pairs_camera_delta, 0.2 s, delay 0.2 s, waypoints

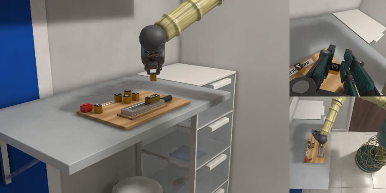R 33 -114 1320, 3 31 95, 100 1 -4, 23. Camera 402, -1 -96 -28

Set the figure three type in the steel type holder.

position x=-9 y=+1 z=-28 rotation rx=-0.5 ry=-24.8 rz=-7.2 grip=-23
